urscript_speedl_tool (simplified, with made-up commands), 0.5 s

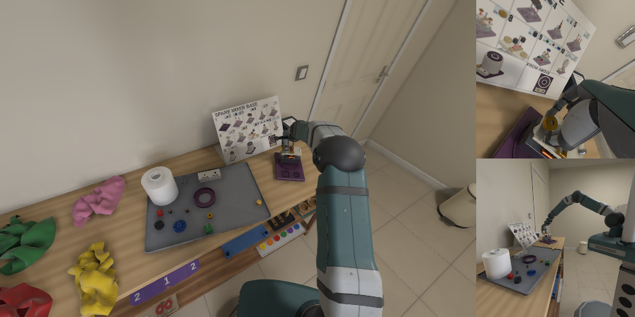R 245 651 723, -1 100 2, 11 -2 99, 14, tips 11 27 124, 21 68 126, 6 44 71. Base. Camera 780, 0 71 70, 100 0 0

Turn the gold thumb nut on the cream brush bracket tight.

speedl(in_tool([0.000, 0.000, 0.000, 0.00, 0.00, 0.00]), a=5)
rq_move(255)
set_thumb([0.011, 0.032, -0.002])
set_index([-0.003, -0.034, -0.006])
set_middle([0.000, 0.000, 0.000])
set_base([0.000, 0.000, 0.000])
